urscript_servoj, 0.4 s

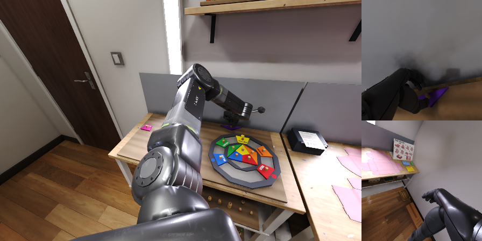R joints 20 128 27 92 125 -90 17, 314 -385 552, 0 0 -100, 100 0 0, 96, tips 15 -12 123, 21 106 124, 4 106 125, -13 107 122, -28 104 102. L joints -57 115 18 78 57 -54 116, 447 688 59, 9 16 -98, -13 -98 -17, 27, tips 15 -26 125, 24 -68 126, 6 -67 126, -10 -41 66, -22 -39 59. Torso joints 276. Base. Head 79 36. Camera 34 87 581, 12 80 -59, 98 -19 -5
servoj([0.3458, 2.2342, 0.4645, 1.5979, 2.1870, -1.5734, 0.3021]) # right
rq_move(0) # right
set_thumb([0.015, -0.012, 0.123]) # right
set_index([0.021, 0.106, 0.124]) # right
set_middle([0.004, 0.106, 0.125]) # right
set_ring([-0.013, 0.107, 0.122]) # right
set_little([-0.028, 0.104, 0.102]) # right
servoj([-0.9866, 2.0025, 0.3217, 1.3542, 0.9889, -0.9442, 2.0302]) # left
rq_move(184) # left
set_thumb([0.015, -0.026, 0.125]) # left
set_index([0.024, -0.068, 0.126]) # left
set_middle([0.006, -0.067, 0.126]) # left
set_ring([-0.010, -0.041, 0.066]) # left
set_little([-0.022, -0.039, 0.059]) # left
set_torso([0.276])
set_base([0.000, 0.000, 0.0000])
set_head([1.3807, 0.6216])

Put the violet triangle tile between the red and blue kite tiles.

servoj([-1.0012, 2.0092, 0.3255, 1.3513, 0.9878, -0.9402, 2.0423]) # left
rq_move(191) # left
set_thumb([0.015, -0.029, 0.125]) # left
set_index([0.024, -0.065, 0.126]) # left
set_middle([0.006, -0.064, 0.126]) # left
set_little([-0.021, -0.039, 0.059]) # left
set_base([0.000, 0.000, -0.0001])
